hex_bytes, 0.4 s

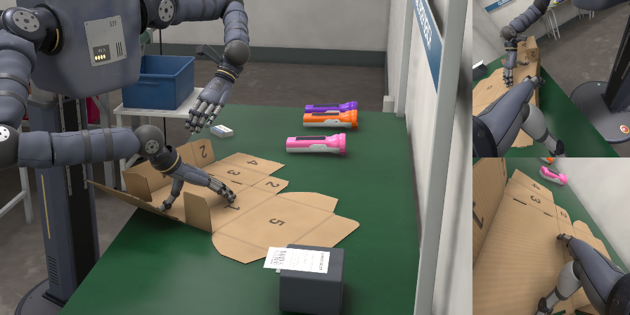R -108 723 1483, 2 100 0, 90 -1 44, 96, tips 15 -38 104, 25 134 107, 5 148 107, -15 133 108, -37 122 87. L -103 629 1842, -26 96 10, 38 1 93, 96, tips 15 37 106, 21 -129 107, 4 -130 108, -12 -131 105, -31 -125 83. Base. Camera 1478, 0 37 93, 100 1 0

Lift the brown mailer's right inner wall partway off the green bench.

8357F976680880881C0008008008007EB7EC81A8097FB7F97EB8068008008008007F88057FC80D7F77E6000800800800800800800800800800800800800800800800800800803
